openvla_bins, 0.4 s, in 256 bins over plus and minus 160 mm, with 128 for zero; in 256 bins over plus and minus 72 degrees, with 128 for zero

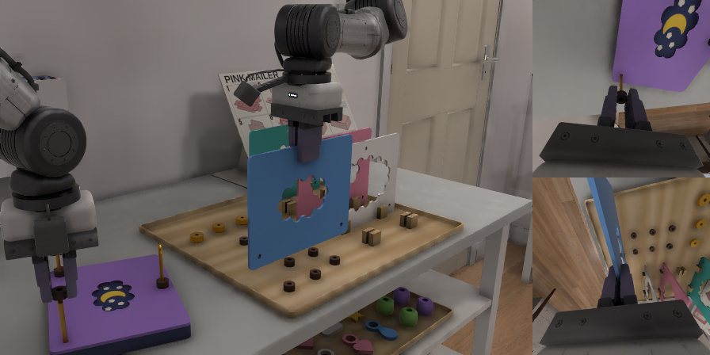R 57 -38 781, 0 96 29, -68 -22 70, 4. L -242 124 613, 0 96 29, 92 -11 36, 16. Base. Camera 400, 0 -96 -29

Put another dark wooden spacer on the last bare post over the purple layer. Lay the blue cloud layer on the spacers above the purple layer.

128 128 128 128 128 128 0 128 158 137 128 128 128 0 128 128 128
